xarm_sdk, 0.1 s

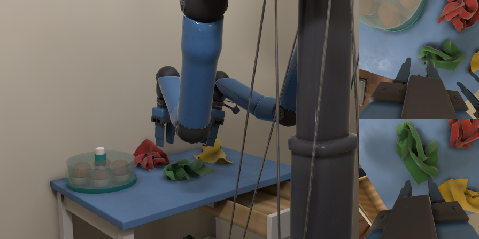R 517 -113 931, 4 24 -97, 99 -12 1, 44. L 508 73 964, 10 3 -99, 29 -96 0, 43. Base. Camera -984 1012 1401, 81 -55 -20, -56 -83 -3
right.set_servo_cartesian([516.8, -113.1, 931.2, 179.4, -14.1, 83.1])
right.set_gripper_position(395)
left.set_servo_cartesian([508.3, 73.4, 963.9, -179.8, -5.8, 16.7])
left.set_gripper_position(388)
base.move(0.0, 0.0, 0.0)

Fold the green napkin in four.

right.set_servo_cartesian([510.7, -138.6, 924.1, 179.3, -8.9, 89.6])
left.set_servo_cartesian([490.8, 42.0, 954.5, -180.2, -5.8, 14.7])
